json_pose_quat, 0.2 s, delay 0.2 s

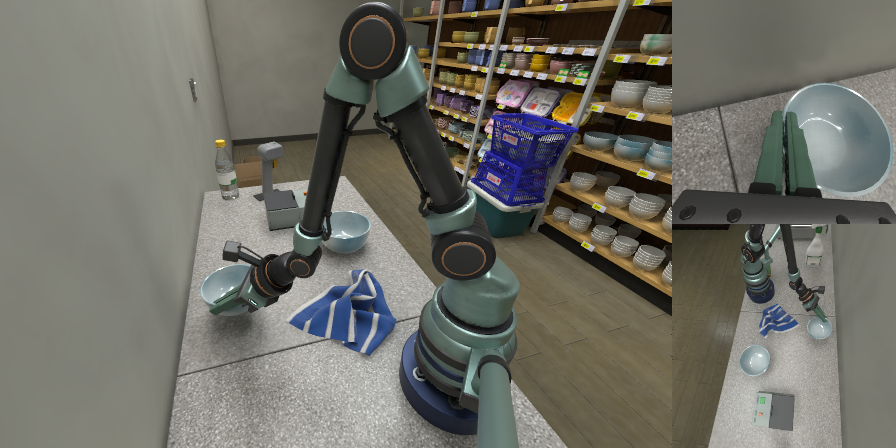R 422 117 85, 75 21 -63, 35 -93 11, 3. Camera 23 381 529, 41 -75 -52, -88 -48 0
{"arm": {"position": [0.422, 0.117, 0.085], "rotation": [0.028, -0.883, -0.186, -0.429], "gripper": 0.003}}

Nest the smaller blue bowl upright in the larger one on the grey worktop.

{"arm": {"position": [0.432, 0.043, 0.135], "rotation": [-0.012, -0.896, -0.112, -0.430], "gripper": 0.000}}
